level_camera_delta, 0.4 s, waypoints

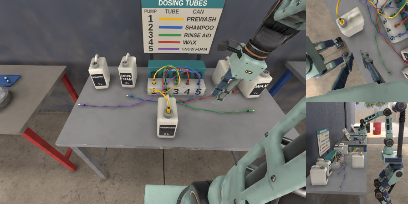R 238 385 372, -21 98 6, 24 -1 97, 30. Base. Camera 1451, 0 75 66, 100 0 0

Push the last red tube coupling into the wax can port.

R543538585490490449500
